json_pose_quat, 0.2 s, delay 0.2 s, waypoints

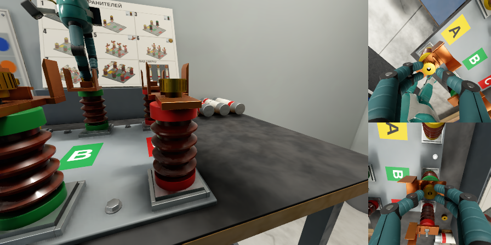R 596 -5 152, 0 -1 -100, 100 -6 0, 19, tips 0 -19 145, 12 17 146, -12 17 146. L 376 179 157, -1 0 -100, 58 -81 0, 23, tips 0 21 145, 12 -20 146, -12 -19 146. Base. Camera 179 -43 142, 85 -44 -29, -46 -89 0
{"right": {"position": [0.596, -0.005, 0.152], "rotation": [0.002, 0.729, 0.685, -0.004], "gripper": 0.019, "thumb": [0.000, -0.019, 0.145], "index": [0.012, 0.017, 0.146], "middle": [-0.012, 0.017, 0.146]}, "left": {"position": [0.376, 0.179, 0.157], "rotation": [0.000, 0.952, 0.307, -0.005], "gripper": 0.023, "thumb": [0.000, 0.021, 0.145], "index": [0.012, -0.020, 0.146], "middle": [-0.012, -0.019, 0.146]}, "base": [0.000, 0.000, 0.000]}

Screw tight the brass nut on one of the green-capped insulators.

{"right": {"position": [0.597, -0.004, 0.152], "rotation": [0.000, 0.961, 0.276, 0.002], "gripper": 0.003, "thumb": [0.000, -0.010, 0.142], "index": [0.012, 0.013, 0.144], "middle": [-0.012, 0.011, 0.144]}, "left": {"rotation": [-0.001, 0.701, 0.713, -0.002], "gripper": 0.027, "thumb": [0.000, 0.023, 0.145], "index": [0.012, -0.022, 0.146], "middle": [-0.012, -0.022, 0.146]}}
